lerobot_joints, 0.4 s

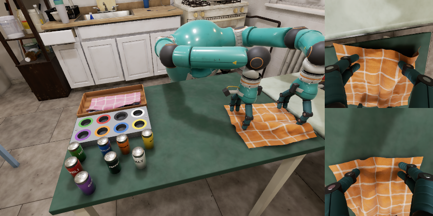R joints 135 43 -80 65 101 -95 -115, 633 -58 33, -1 0 -100, -98 20 1, 87, tips 0 -53 146, 12 52 147, -12 51 147. L joints 134 46 -80 56 -80 96 28, 675 128 38, 0 0 -100, 98 -20 0, 88, tips 0 53 145, 12 -52 146, -12 -51 146. Torso joints 221. Base. Camera 1061 -429 480, -78 13 -61, 21 98 -6
{"right_j1.pos": 135.4, "right_j2.pos": 42.7, "right_j3.pos": -80.3, "right_j4.pos": 65.3, "right_j5.pos": 101.0, "right_j6.pos": -95.4, "right_j7.pos": -115.5, "right_grip.pos": 69, "right_thumb_x.pos": 0.0, "right_thumb_y.pos": -52.8, "right_thumb_z.pos": 145.7, "right_index_x.pos": 11.5, "right_index_y.pos": 51.9, "right_index_z.pos": 146.8, "right_middle_x.pos": -11.5, "right_middle_y.pos": 51.4, "right_middle_z.pos": 147.1, "left_j1.pos": 134.3, "left_j2.pos": 46.1, "left_j3.pos": -80.5, "left_j4.pos": 55.7, "left_j5.pos": -80.3, "left_j6.pos": 96.5, "left_j7.pos": 28.1, "left_grip.pos": 70, "left_thumb_x.pos": 0.0, "left_thumb_y.pos": 53.2, "left_thumb_z.pos": 145.2, "left_index_x.pos": 11.5, "left_index_y.pos": -52.2, "left_index_z.pos": 146.0, "left_middle_x.pos": -11.5, "left_middle_y.pos": -51.4, "left_middle_z.pos": 146.2, "t1.pos": 221.1, "forward.pos": 0.0, "left.pos": 0.0, "turn_left.pos": 0.0}

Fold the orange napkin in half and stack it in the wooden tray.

{"right_j1.pos": 135.0, "right_j2.pos": 42.8, "right_j3.pos": -80.3, "right_j4.pos": 65.9, "right_j5.pos": 100.8, "right_j6.pos": -95.1, "right_j7.pos": -115.2, "right_grip.pos": 70, "right_thumb_x.pos": 0.0, "right_thumb_y.pos": -53.3, "right_thumb_z.pos": 145.5, "right_index_x.pos": 11.5, "right_index_y.pos": 51.1, "right_index_z.pos": 147.0, "right_middle_x.pos": -11.5, "right_middle_y.pos": 51.8, "right_middle_z.pos": 147.0, "left_j1.pos": 133.8, "left_j2.pos": 46.4, "left_j3.pos": -80.5, "left_j4.pos": 56.7, "left_j5.pos": -80.4, "left_j6.pos": 95.9, "left_j7.pos": 28.7, "left_grip.pos": 70, "left_thumb_x.pos": 0.0, "left_thumb_y.pos": 53.4, "left_thumb_z.pos": 145.2, "left_index_x.pos": 11.5, "left_index_y.pos": -52.6, "left_index_z.pos": 146.0, "left_middle_x.pos": -11.5, "left_middle_y.pos": -51.8, "left_middle_z.pos": 146.2, "t1.pos": 221.1, "forward.pos": 0.1, "left.pos": 0.2, "turn_left.pos": 0.0}
